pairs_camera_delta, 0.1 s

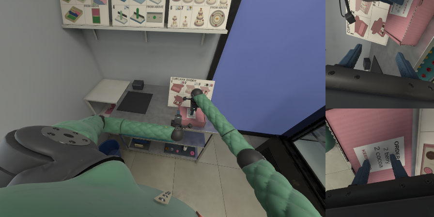R 258 28 988, 1 65 76, 17 -75 64, 47. L 116 63 852, 15 -43 89, -5 89 45, 80. Base. Head 30 46. Camera 840, 0 -69 -72

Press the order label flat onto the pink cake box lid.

R: position x=+10 y=-22 z=-42 rotation rx=+0.4 ry=+0.0 rz=+0.0 grip=+29 | L: position x=+0 y=+0 z=+0 rotation rx=+0.1 ry=+0.0 rz=+0.0 | base forward=+0 left=+0 turn_left=+0.0 | head pan=-0.1 tilt=+0.1
